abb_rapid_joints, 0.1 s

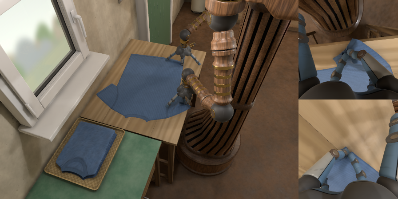R joints 93 52 -146 109 29 -65 -42, 331 -310 799, 0 0 -100, -5 100 0, 0, tips 0 -8 180, 141 0 162, 0 11 179, -141 0 162. L joints -62 -33 8 114 4 -80 1, 219 103 801, 0 0 -100, -59 81 0, 0, tips 0 8 180, 143 0 160, 0 -10 180, -144 0 160. Torso joints 611. Base. Camera 74 1173 2135, 24 -59 -77, -95 -31 -6
T_ROB_R: MoveAbsJ [92.9,52.5,-145.5,108.9,29.4,-64.9,-42.1], vmax, fine, tool0;
T_ROB_R: g_MoveTo 0.0;
T_ROB_R: Set_thumb [0.0,-8.0,179.5];
T_ROB_R: Set_index [140.9,0.0,161.9];
T_ROB_R: Set_middle [0.3,10.9,179.0];
T_ROB_R: Set_ring [-140.7,0.0,162.1];
T_ROB_L: MoveAbsJ [-62.3,-33.2,7.7,113.5,4.3,-80.5,1.3], vmax, fine, tool0;
T_ROB_L: g_MoveTo 0.0;
T_ROB_L: Set_thumb [0.0,8.5,180.2];
T_ROB_L: Set_index [143.0,0.0,159.9];
T_ROB_L: Set_middle [-0.5,-10.0,180.3];
T_ROB_L: Set_ring [-143.6,0.0,159.8];
Set_torso [611.0];
Set_base [0.0,0.0,0.0];

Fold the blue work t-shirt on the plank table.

T_ROB_R: MoveAbsJ [92.8,52.1,-145.7,108.6,29.2,-64.9,-41.9], vmax, fine, tool0;
T_ROB_R: Set_thumb [0.0,25.7,154.6];
T_ROB_R: Set_index [132.9,0.0,167.9];
T_ROB_R: Set_middle [0.2,-33.1,142.0];
T_ROB_R: Set_ring [-132.7,0.0,168.1];
T_ROB_L: MoveAbsJ [-62.4,-33.2,7.7,113.2,4.3,-80.4,1.3], vmax, fine, tool0;
T_ROB_L: Set_thumb [0.0,-25.0,154.4];
T_ROB_L: Set_index [134.9,0.0,165.9];
T_ROB_L: Set_middle [-0.5,37.0,139.5];
T_ROB_L: Set_ring [-135.6,0.0,165.8];
